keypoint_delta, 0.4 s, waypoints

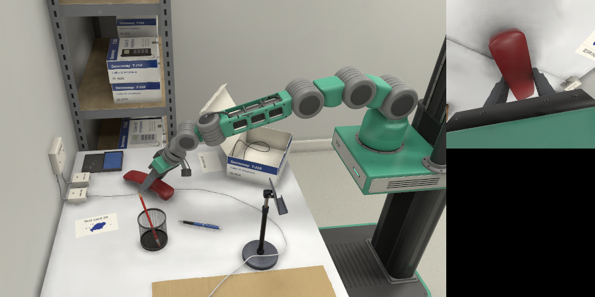R -226 905 1070, -52 85 11, -52 -21 -83, 48. Camera 936, 1 58 82, 100 -3 0

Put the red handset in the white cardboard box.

R500478500495498492505502508
